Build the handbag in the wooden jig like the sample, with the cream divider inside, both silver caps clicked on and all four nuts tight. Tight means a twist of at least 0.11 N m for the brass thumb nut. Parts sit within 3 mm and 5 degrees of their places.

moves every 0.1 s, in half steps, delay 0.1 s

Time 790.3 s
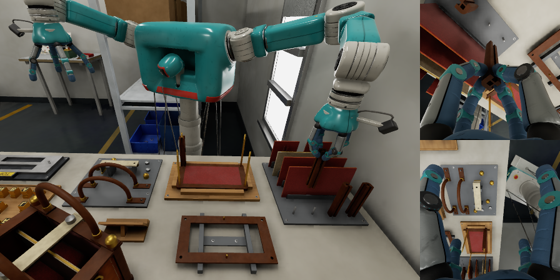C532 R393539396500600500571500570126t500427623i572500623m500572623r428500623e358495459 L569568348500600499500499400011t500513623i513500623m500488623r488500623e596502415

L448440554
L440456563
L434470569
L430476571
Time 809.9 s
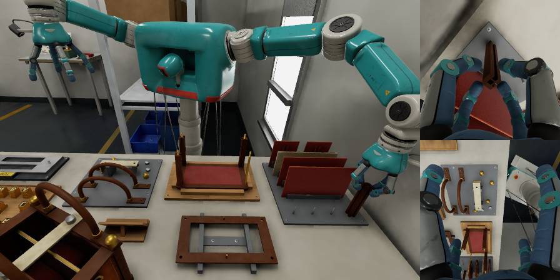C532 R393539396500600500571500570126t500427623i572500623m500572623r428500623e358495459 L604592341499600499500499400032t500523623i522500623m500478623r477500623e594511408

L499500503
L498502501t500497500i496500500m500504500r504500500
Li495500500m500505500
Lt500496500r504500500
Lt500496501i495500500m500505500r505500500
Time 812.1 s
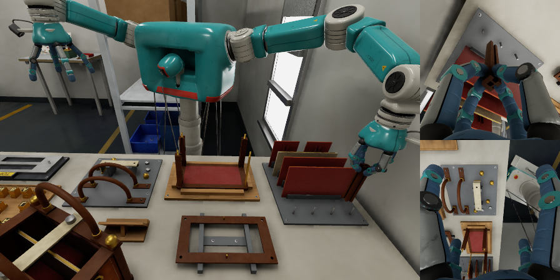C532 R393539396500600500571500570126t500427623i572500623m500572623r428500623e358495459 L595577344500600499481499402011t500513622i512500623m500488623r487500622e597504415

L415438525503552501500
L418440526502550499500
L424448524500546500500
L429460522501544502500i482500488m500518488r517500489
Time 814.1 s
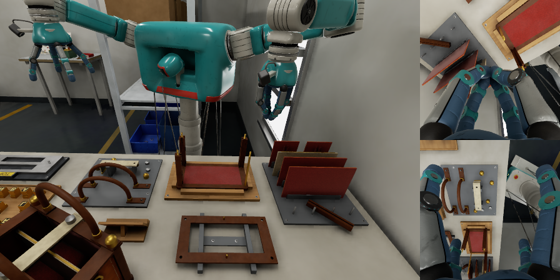C532 R393539396500600500571500570126t500427623i572500623m500572623r428500623e358494459 L537551361500600500401500484000t500507624i507500625m500493625r493500624e591498410

L524520489500484500500t500518500i517500500m500483500r483500500
L541538483500472500500t500523500i525500499m500475499r476500500
L555554475500462500500t500520500
L565564469500454500500
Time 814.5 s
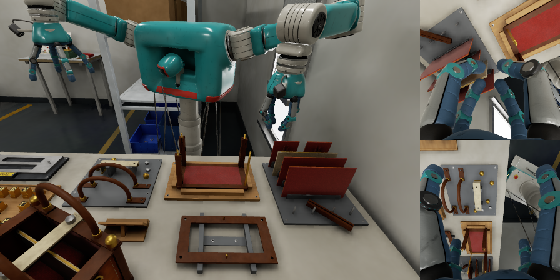C532 R393539396500600500571500570126t500427623i572500623m500572623r428500623e358494459 L543557358500600500405500468033t500525624i521500624m500478624r478500624e593499411

L571568467498450501500
L571570467498450501500m500498500
L571570467500450500500
L570570465500450500500
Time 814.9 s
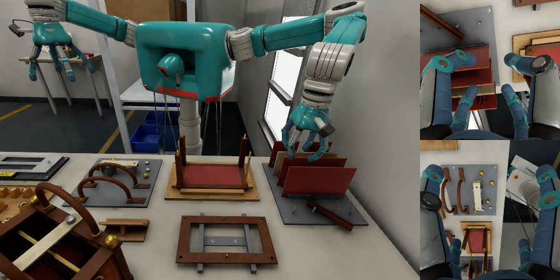C532 R393539397500600500571500570126t500427623i572500623m500572623r428500623e358494459 L559573350499600500424499435050t500532623i532500623m500468623r469500624e594502412

L568570466499450498500
L568570466499450498500
L569568468498450501500
L571568467498452501500
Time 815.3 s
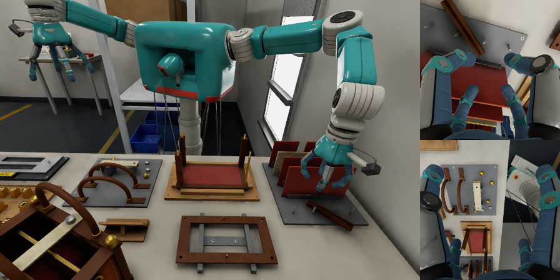C532 R393539396500600500571500570126t500427623i572500623m500572623r428500623e357494459 L574590342499600500454500411050t500532623i532500623m500468623r469500624e593508408

L569568468499452498500
L563562468499454498500e472546466
L554552473499462498500
L538534482497474499500
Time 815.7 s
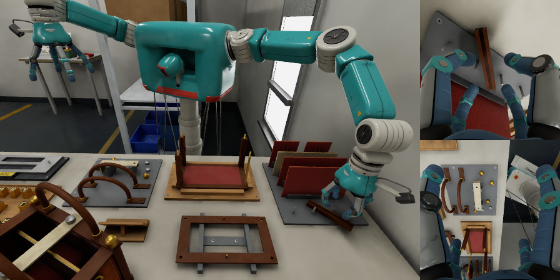C532 R393539396500600500571500570126t500427623i572500623m500572623r428500623e357494459 L590606334499600500492500400050t500532623i532500623m500468623r469500624e586521399

L522520492498484501500
L509506496
hold
L500496500
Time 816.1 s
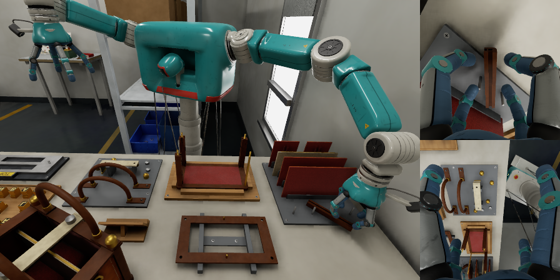C532 R393539396500600500571500570126t500427623i572500623m500572623r428500623e358494459 L593609332499600499499499400050t500532623i532500623m500468623r469500624e585524398

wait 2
L501504502
L501512502
L501518502
L501518502
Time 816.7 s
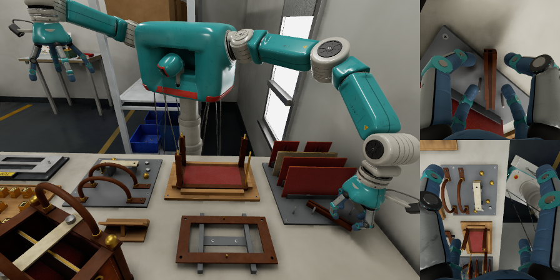C532 R393539396500600500571500570126t500427623i572500623m500572623r428500623e358494459 L593611332499600499499499400050t500532623i532500623m500468623r469500624e584525398

L501518502
L500518500
L500516500
L501512502
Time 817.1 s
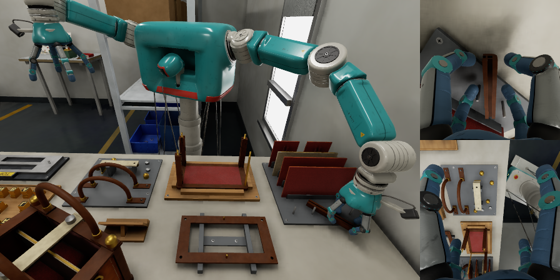C532 R393539396500600500571500570126t500427623i572500623m500572623r428500623e358494459 L593615332499600499499499400050t500532623i532500623m500468623r469500624e583529397

L501506502500498500500
L501500502
hold
Lt500495500i495500500m500505500r505500500
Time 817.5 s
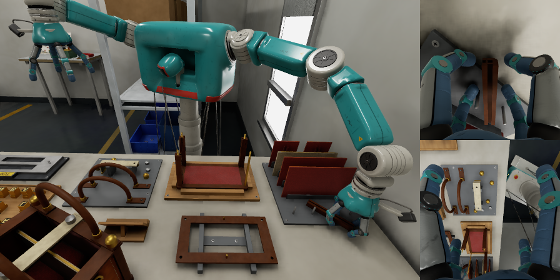C532 R393539396500600500571500570126t500427623i572500623m500572623r428500623e358494459 L593617332499600500499500400050t500532623i532500623m500468623r469500624e582530396

Li494500500r506500500
Lt500495500m500506500r506500500
Lt500495500i494500500m500506500r506500500
Lt500495500i494500500m500506500r506500500
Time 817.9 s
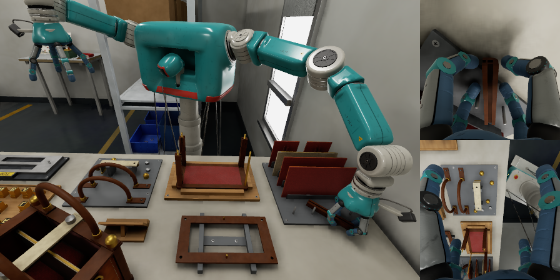C532 R393539396500600500571500570126t500427623i572500623m500572623r428500623e358494459 L593617332499600499499499400040t500527623i527500623m500473623r474500624e582530396

Lt500495500i494500500m500506500r506500500
Lt500495500i494500500m500506500r506500500
Lt500495500i494500500m500506500r507500500
Lt500495500i494500500m500506500r504500500
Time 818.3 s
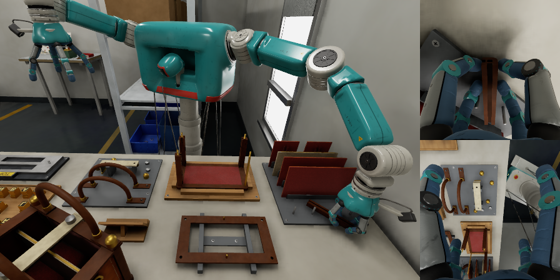C532 R393539396500600500571500570126t500427623i572500623m500572623r428500623e358494459 L593617332499600499499499400028t500521624i520500624m500480624r480500624e583530396

Lt500496498i493500497m500507497r508500497
Lt500488494i481500490m500519490r520500489
Lt500480488i471500481m500529481r530500480
L501496502t500478487i470500479m500531479r532500478
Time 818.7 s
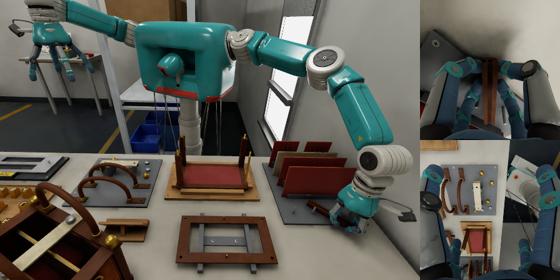C532 R393539396500600500571500570126t500427623i572500623m500572623r428500623e358494459 L593617332499600499499499400023t500519623i518500623m500482623r482500624e583530396

L501486502t500480488
L501476502r530500480
L500466500
L501460502
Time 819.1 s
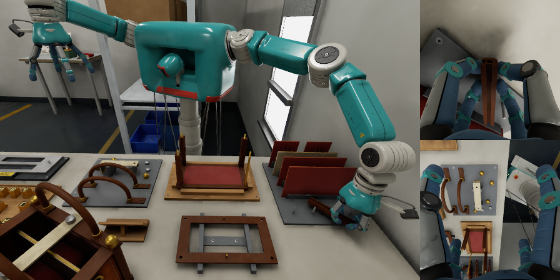C532 R393539396500600500571500570126t500427623i572500623m500572623r428500623e358494459 L593614332499600499499499400022t500517622i518500623m500482623r483500622e583528397

L501464502
L501472502
L501482502
hold
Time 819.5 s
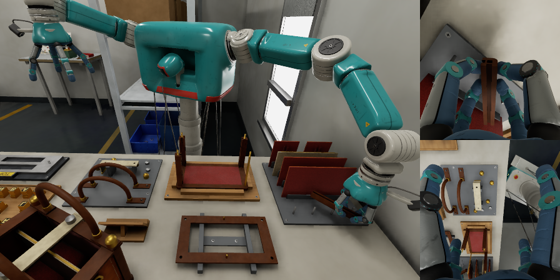C532 R393539396500600500571500570126t500427623i572500623m500572623r428500623e358494459 L593608332499600499499499400022t500517622i518500623m500482623r483500623e585524398

hold
hold
L500484500
L498468501
L495442504502504499500
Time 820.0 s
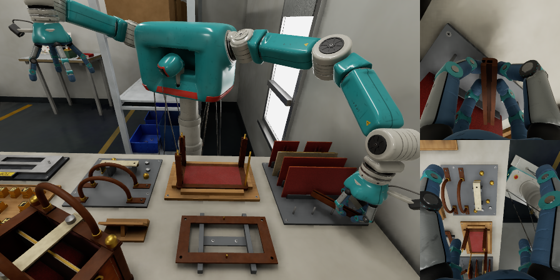C532 R393539396500600500571500570126t500427623i572500623m500572623r428500623e358494459 L593606332499600499499499400022t500517622i518500623m500482623r483500623e585523398

L488420507503508497500
L472408511504516494500t500482490i470499480m500530479r529499481
L458406514504526494500
L457424516500538496500
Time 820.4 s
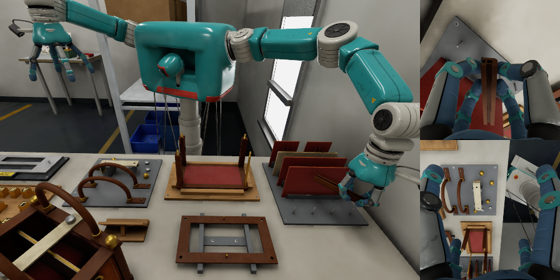C532 R393539396500600500571500570126t500427623i572500623m500572623r428500623e358494459 L589591333502600501492501400022t500517622i518500623m500482623r483500623e588514402

L459442517499548496500
L462458518496550500500
L464466518494550500500
L466470517494550500500
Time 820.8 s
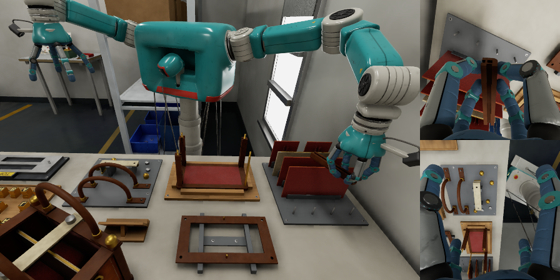C532 R393539396500600500571500570126t500427623i572500623m500572623r428500623e358494459 L580577337505600498460501408022t500517622i518500623m500482623r483500623e591506407

L466470517494552500500
L468472516494550500500
L466470517494550500500i470499479r529499481
L466472517492550501500
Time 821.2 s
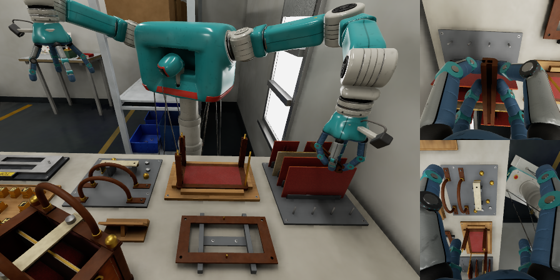C532 R393539396500600500571500570126t500427623i572500623m500572623r428500623e358494459 L573571340504600491428497431022t500517622i518500623m500482623r483500623e595503412

L466472517491550504500
L463474516489550506500i470499479m500531478r529499481
L459476515490550508500i470499479r529499481
L457476516490548512500i470499479r529499481
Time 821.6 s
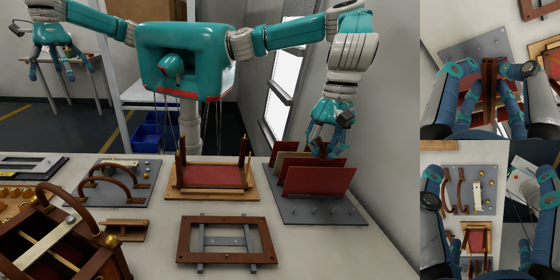C532 R393539396500600500571500570126t500427623i572500623m500572623r428500623e358494459 L564565344497599484407491464022t500517622i518500623m500482623r483500623e597501417

L454478515489548515500i470499479r529499481
L456480514487546516500i470499479r529499481
L454480515487546518500i470499479r529498481
L454480513487548518500i470498479r529498481
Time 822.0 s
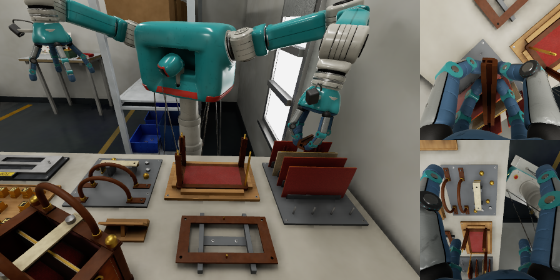C532 R393539396500600500571500570126t500427623i572500623m500572623r428500623e358494459 L554561347480596479402480501022t500517622i518500623m500482623r483500623e599499421

L454480513487548518500i470498479r529498481
L454480513489548517500i470498479r529498482
L454480513489546517500i470498479r529498482
L449480513489546521500i470498479r529498482
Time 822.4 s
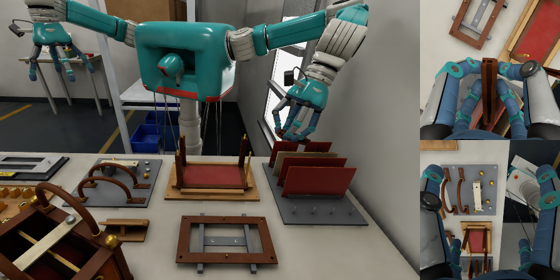C532 R393539396500600500571500570126t500427623i572500623m500572623r428500623e358494459 L543557349461590481412470538022t500517622i518500623m500482623r483500623e599499423

L445482514491544527500i470498479r529498482
L441486514497540531500i470498479r529498482
L435488516500538534500i470498479r529498482
L434490516501536536500i470498479m501531478r529498482e484510468
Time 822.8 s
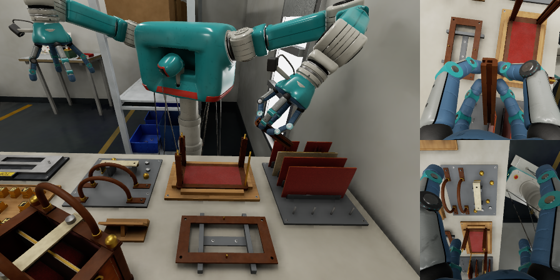C532 R393538397500600500571500570126t500427623i572500623m500572623r428500623e358494459 L530553353439579492437458565022t500517622i518500623m500482623r483500623e598500419

L434490516504534539500i470498479m501531478r529498482e476508460
L431490515504534539500i470498479m501531478r528498482e474520454
L429492516504532539500i470498479m501531478r528498482e471528451
L425496517509530541500i470498479r528498482
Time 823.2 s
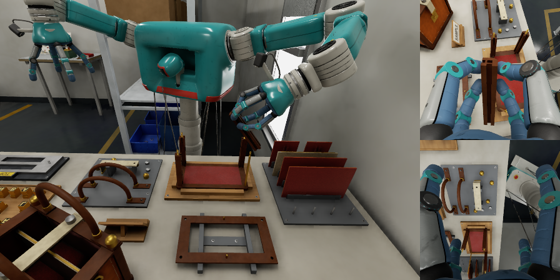C532 R393539397500600500571500570126t500427623i572500623m500572623r428500623e358494459 L513551357418556516475442577022t500517622i518500623m500482623r483500623e592505408

L420496515512526543500i470498479r528498482
L416500516514520544500i470498479r528498482
L413502518517516545500i470498479r528498482
L415506517519516540500i470498479r528498482
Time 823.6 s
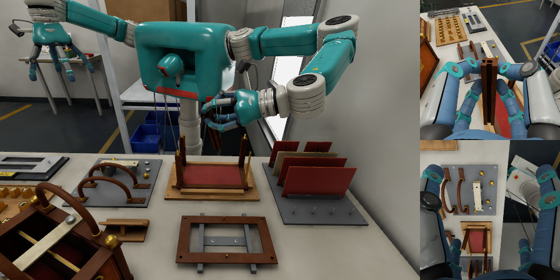C532 R393539396500600500571500570126t500427623i572500623m500572623r428500623e358494459 L497550360410529534506433574022t500517622i518500623m500482623r483500623e585512399

L418510516516516532500i470498478m501531477r528498482
L438510512510514522500i470498478m501531477r528498482e449540468
L465506509506510511500i470498478m501531477r528498482e464522479
L485500506501504504500i470498478m501531477r528498482
